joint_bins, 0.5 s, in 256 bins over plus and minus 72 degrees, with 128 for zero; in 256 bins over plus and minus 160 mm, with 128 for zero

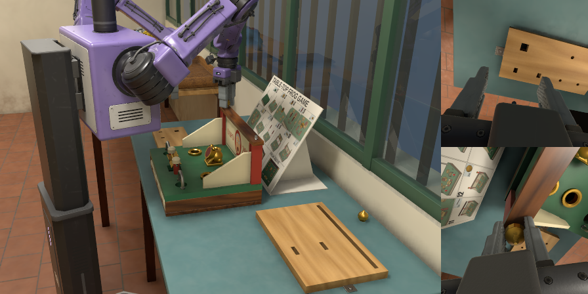R joints 129 3 53 95 -28 -72 154, 447 29 217, 0 0 -100, -93 -38 0, 27. L joints 165 49 -6 123 -47 -60 31, 401 370 171, 0 0 -100, -20 -98 0, 69. Torso joints 788. Base. Camera -299 -1202 653, 47 80 -38, 86 -50 0

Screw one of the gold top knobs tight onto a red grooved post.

115 136 141 127 114 115 68 104 128 128 128 128 128 128 128 187 128 128 128 128
